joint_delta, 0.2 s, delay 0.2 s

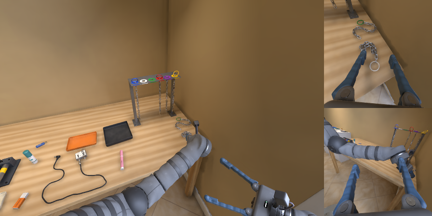R joints -21 38 0 133 112 -50 113, 381 -121 219, 45 88 -12, 86 -39 33, 124. L joints 34 -12 -38 66 137 74 25, 706 -66 63, 76 0 -64, 0 -100 0, 75. Camera 106 17 702, 79 16 -59, 20 -98 0

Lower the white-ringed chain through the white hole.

L515496515438528432517460
